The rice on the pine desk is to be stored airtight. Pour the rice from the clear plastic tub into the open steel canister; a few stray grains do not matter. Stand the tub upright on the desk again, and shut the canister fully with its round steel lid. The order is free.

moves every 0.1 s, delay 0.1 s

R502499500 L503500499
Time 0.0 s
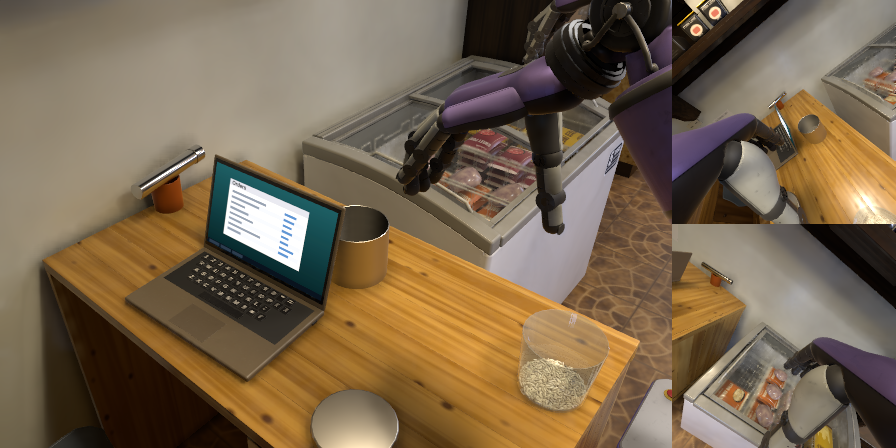C535 R639632615500600500424500565168t526482716i537682718m507683719r478684713l451681680e763588661 L554619440501600500578500437168t526519716i537317718m507317719r478316713l451319680e632624343

L506503498500501500500e503485495
L511510490501500500500e504510497
L514517484503499499500e505527500
L515522481506498496500e510529497
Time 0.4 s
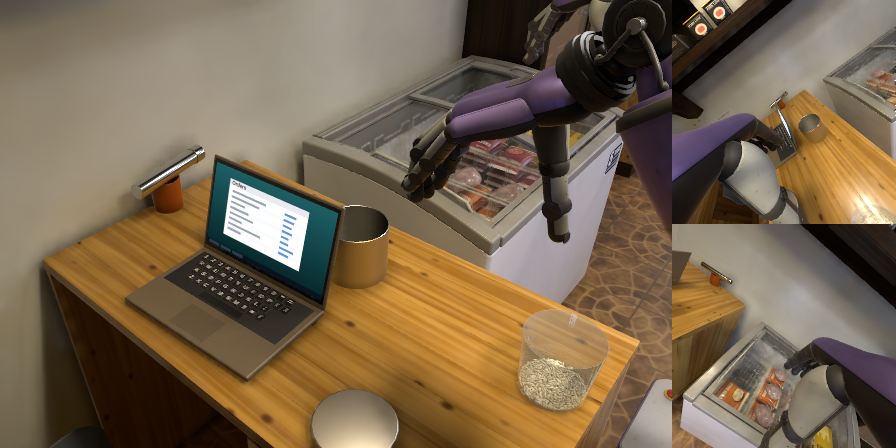C535 R640633615500600500424500565168t526482716i537682718m507683719r478684713l451681680e763588662 L557623437500600505579503439168t526519716i537317718m507317719r478316713l451319680e633640346

R500498498 L516521481508497494500e515525493
L518522480508496492500e516525494
L517521479510494491500e519523493
L515522479512494491500e525521488
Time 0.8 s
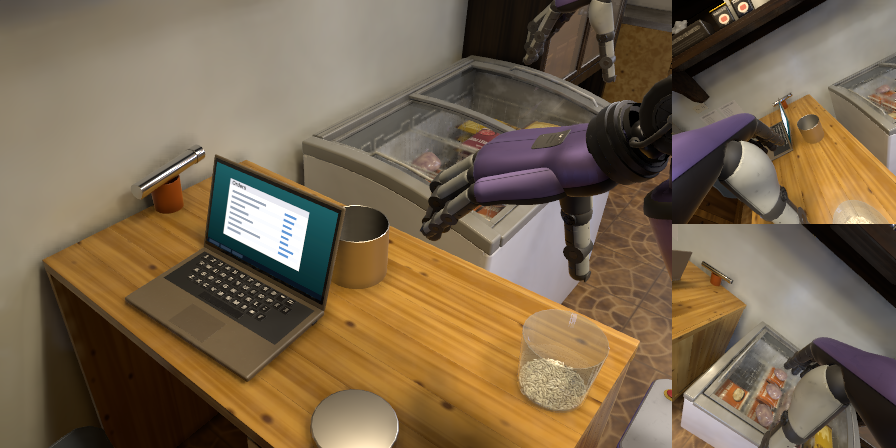C535 R640632615500600500424500565168t526482716i537682718m507683719r478684713l451681680e763588661 L564633429504597524584509447168t526519716i537317718m507317719r478316713l451319680e643663346

L515522478512494490500e529519485
L515522477512493490500e530520488
L515522478513493491500e528526496
L516523478514493491500e532526496
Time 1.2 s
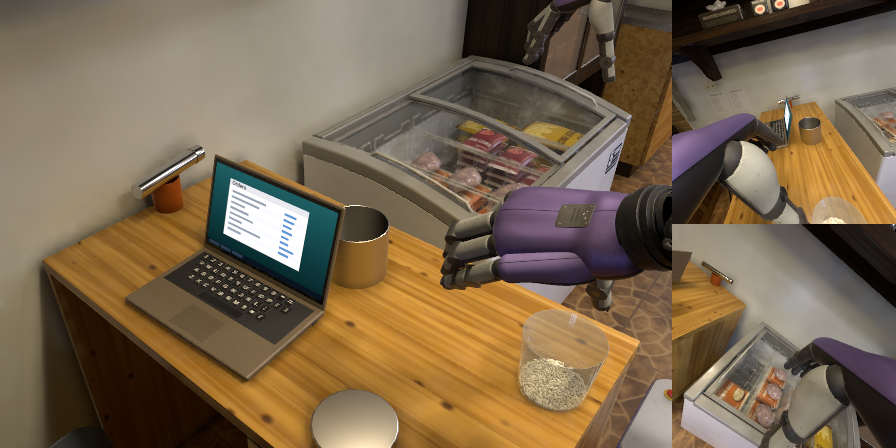C535 R640632615500600500424500565168t526482716i537682718m507683719r478684713l451681680e763588661 L571643421510588546591511459168t526519716i537317718m507317719r478316713l451319680e659680344

L515523477514493491500e534525497
L516524477514493491500
L517525479514493492500
L516526480514493492500
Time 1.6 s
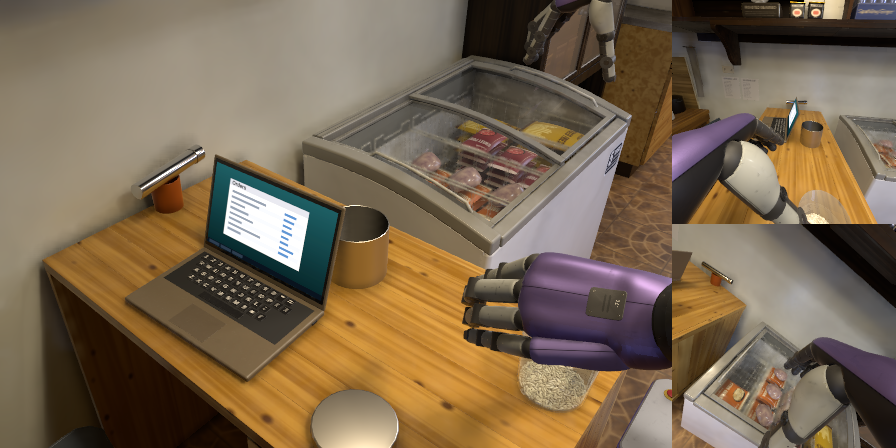C535 R640632615500600500424500565168t526482716i537682718m507683719r478684713l451681680e763588661 L577651414511576565595510472168t526519716i537317718m507317719r478316713l451319680e673693346

L516526481514494491500
L518529481515494491500
L520535482514494492500
L521540486513494493500
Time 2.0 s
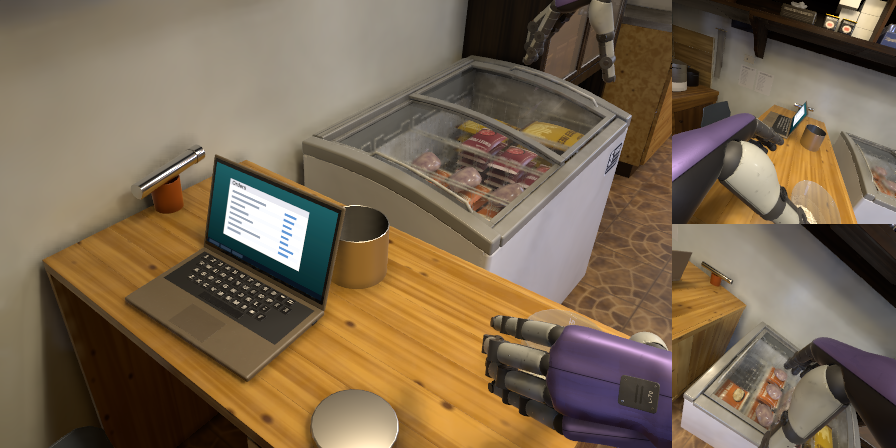C535 R640632615500600500424500565168t526482716i537682718m507683719r478684713l451681680e763588661 L584662407509557581599505485168t526519716i537317718m507317719r478316713l451319680e689710357

L521543495509496495500
L518541505504499496500
L511531514
L505520516
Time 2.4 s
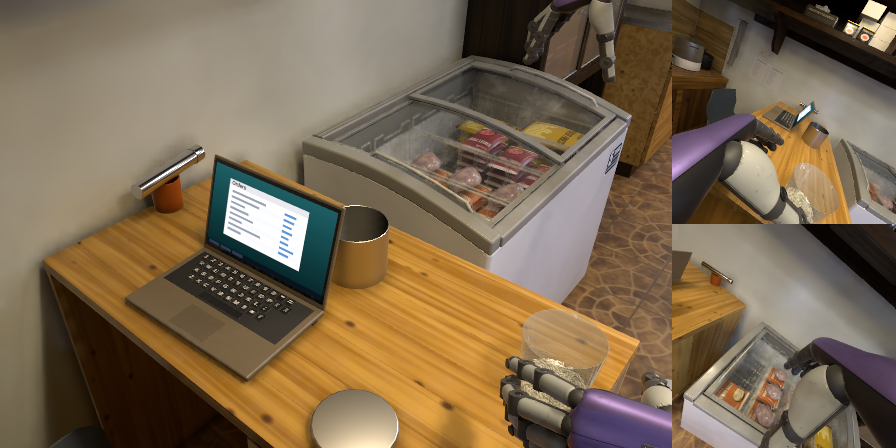C535 R640632615500600500424500565168t526482716i537682718m507683719r478684713l451681680e763588661 L592679407506546589600501492168t526519716i537317718m507317719r478316713l451319680e707723370

L503509509
hold
hold
hold
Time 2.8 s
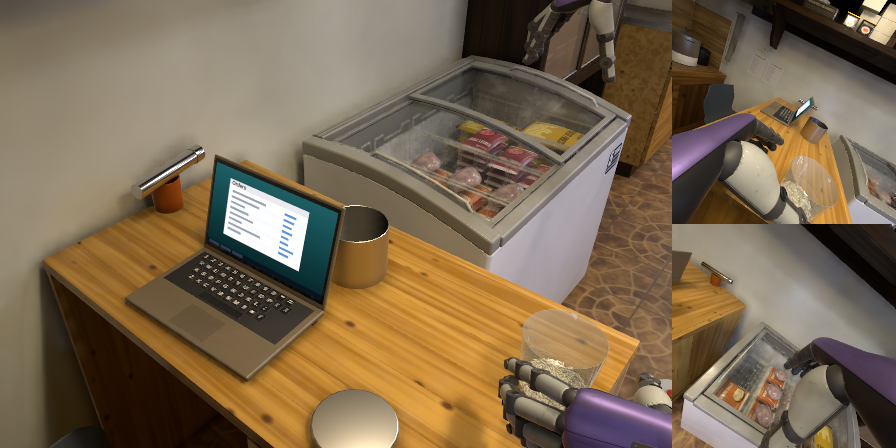C535 R640632615500600500424500565168t526482716i537682718m507683719r478684713l451681680e763588661 L592683410508547588600500491168t526519716i537317718m507317719r478316713l451319680e710724373

L500500499500500500500
L501500500t500498501i500502501m500503500r500503500l500502501
L502504508t500495501i500505501m500505500r500505500l500503502
L503510520i500505501m500505500r500505500e500508517
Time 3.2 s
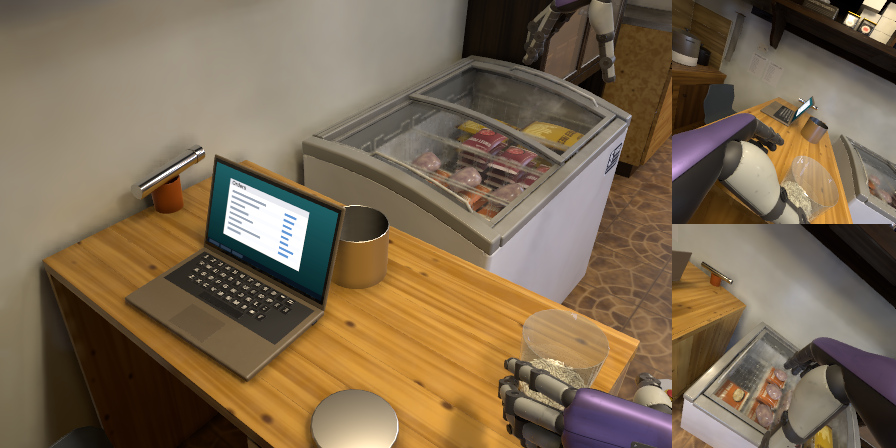C535 R639632615500600500424500565168t526482716i537682718m507683719r478684713l451681680e763588661 L592683411508547588600500491168t527517717i537319719m507319719r478318713l451321681e710724373

L504514529t500492501i500506500m500505500r500505500e503511524
L504515533t500493501i500505500m500505500r500505500l500504502
L504515532t499494500i500505500m500505500r500505500l500504502
L505515530t499496500i500505500m500505500r500505500l500505502
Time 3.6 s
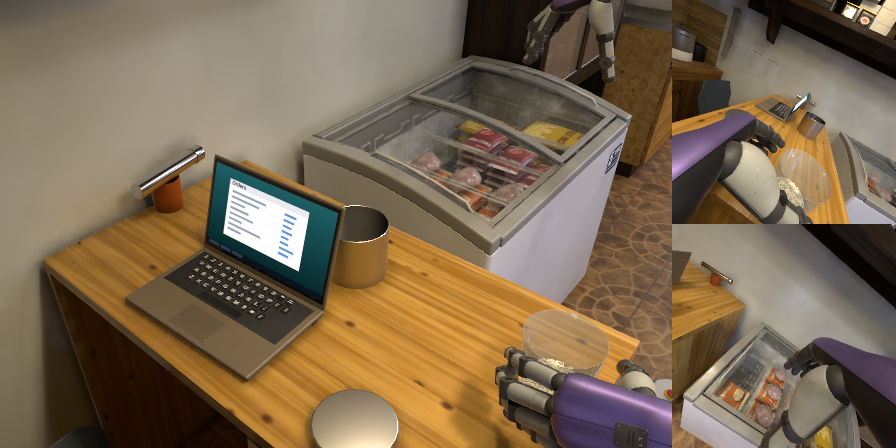C535 R640632615500600500424500565168t526482716i537682718m507683719r478684713l451681680e763588661 L594691426509547588600500490154t527507718i537328719m507326719r478326713l452328685e715729383

L504513525t500496500i500505500m500505500r500505500l500505502
L503510520t500495500i500504500m500505500r500505500l500506503
L502505511i500504500m500505500r500505500l499506503
Lt500496500i500504500m500505500r500505500l499505502
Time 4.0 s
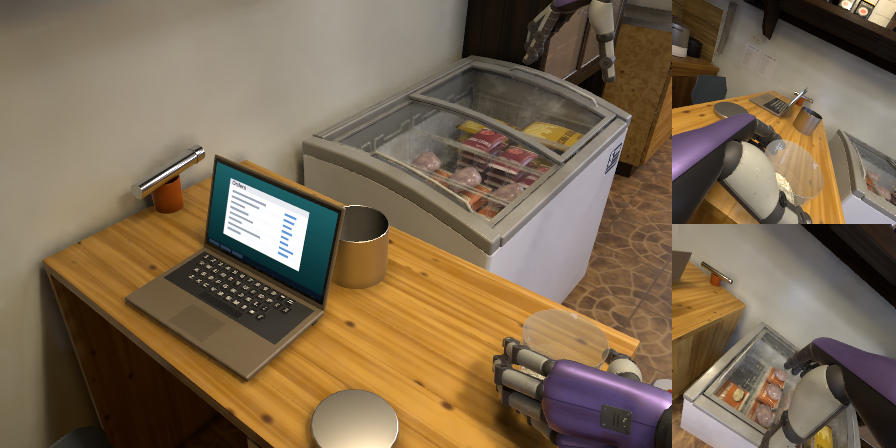C535 R640632615500600500424500565168t526482716i537682718m507683719r478684713l451681680e763588661 L594695435509547588600500490143t526502718i537334720m507332719r478331713l452337689e719731389

Lt500496500i500504500m500505500r500505500l500504501
Lt500496500i500505500m500505500r500505500l500505501
Lt500496500i500505500m500505500r500505500l500505500
Lt500496500i500505500m500505500r500505500l499500499
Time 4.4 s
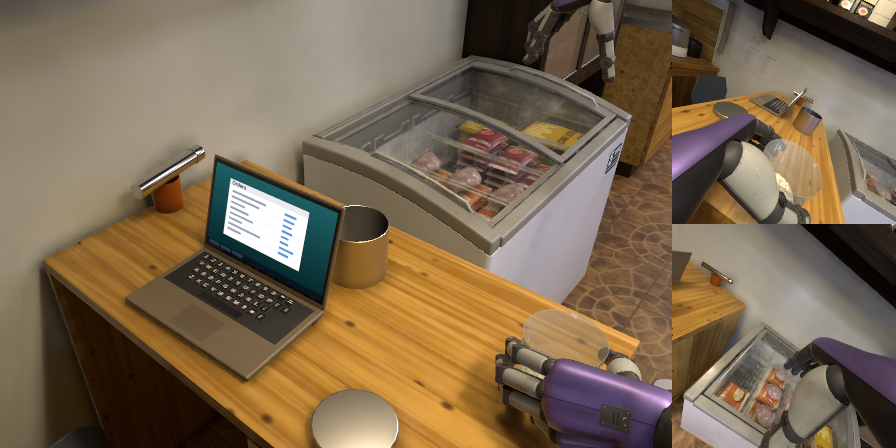C535 R640632615500600500424500565168t526482716i537682718m507683719r478684713l451681680e763588661 L594695435508547588600500491132t526497718i536340719m507338719r478338713l453350693e719731389

Lt500496500i500505500m500505500r500505500l498496498
Lt500501500i500499500m500505500r500505500l498494497
Lm500505500r500505500
Lt500497500i500502500m500501500r500504500l499493498
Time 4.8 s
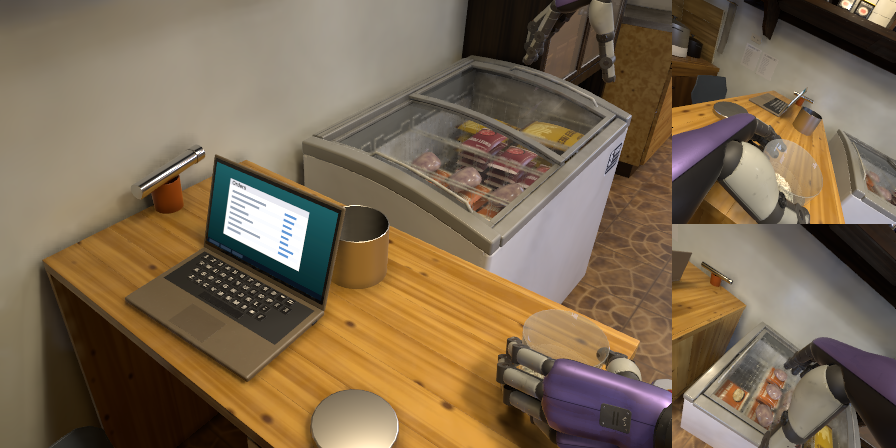C535 R639632615500600500424500565168t526482716i537682718m507683719r478684713l451681680e763588661 L594695435508547588600500491127t526496718i536341719m507344719r479345713l452349692e719731389

Lt500481501i500511501m500503500
Lt501467499i500517500m500507499
Lt502462498i500520500m500510499
Lt502465498m500511499
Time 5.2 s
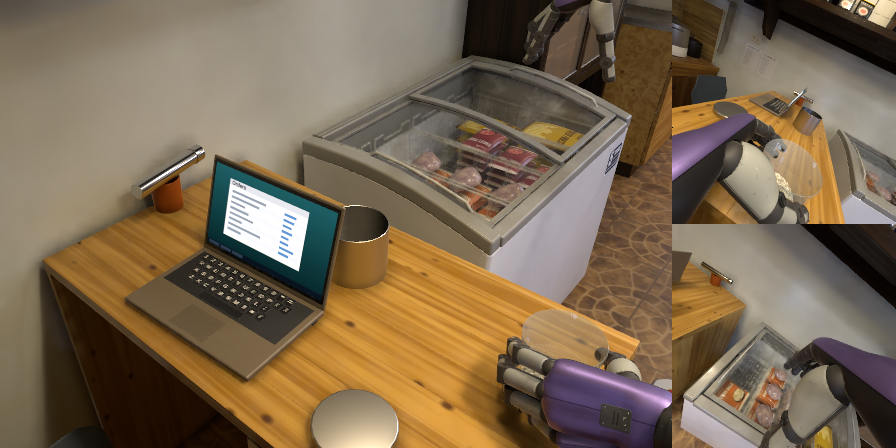C535 R640632615500600500424500565168t526482716i537682718m507683719r478684713l451681680e763588661 L594695435508547588600500491122t526490718i537342719m507343719r479347713l452344691e719731389

Lt502465498i499524500m500514499r500505500l500502500
hold
Lr500505500
hold
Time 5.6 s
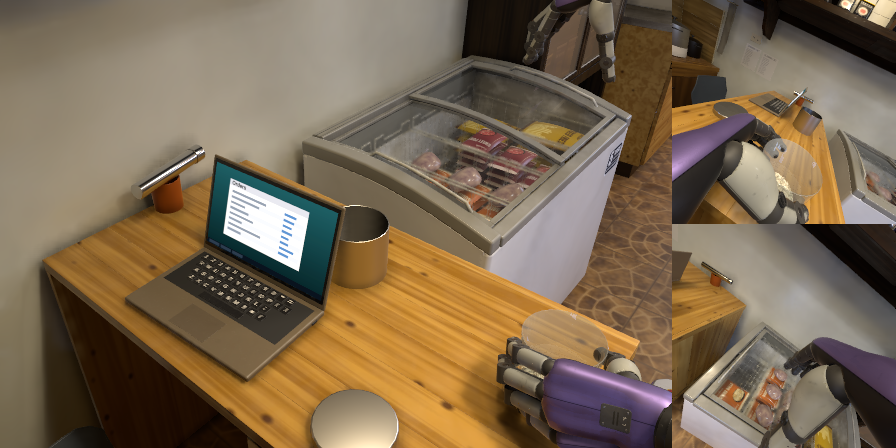C535 R639632615500600500424500565168t526482716i537682718m507683719r478684713l451681680e763588661 L594695435508547588600500491121t526490718i536342719m507343719r478349713l452346691e719731389

L502499499
L502499498
hold
L501499499
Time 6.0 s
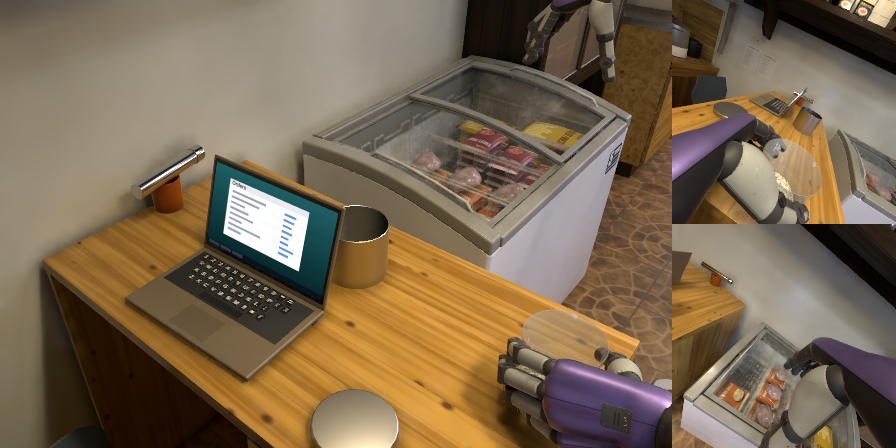C535 R640632615500600500424500565168t526482716i537682718m507683719r478684713l451681680e763588661 L595695434508547588600500491121t527490718i536342719m507344719r478349713l452346691e720731389

hold
hold
L498491500500498501500
L494483501499496502500e485501505
